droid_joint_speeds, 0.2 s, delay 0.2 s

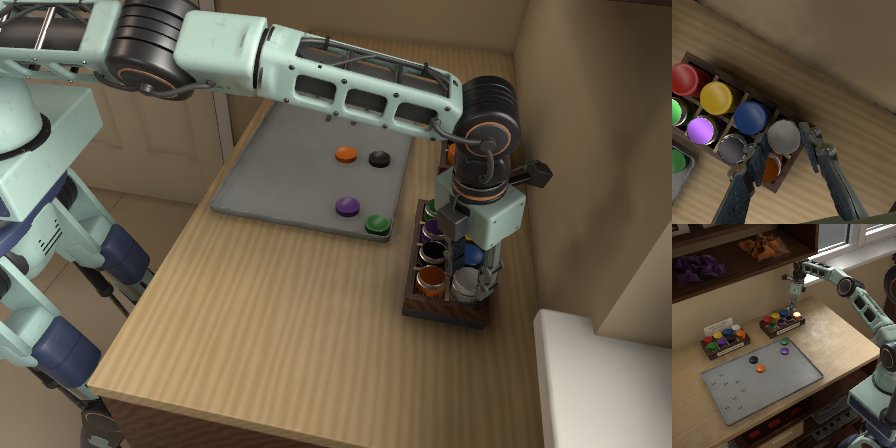R joints 19 75 38 32 -30 70 -42, 764 -85 86, 16 12 -98, 64 -76 1, 45. Torso joints 401. Base. Camera 613 -589 637, -7 72 -69, 99 12 3

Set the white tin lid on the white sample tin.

[0.00, 0.00, 0.00, 0.00, 0.00, 0.00, 0.00, 0.57, 0.000, 0.000, 0.000, 0.00]
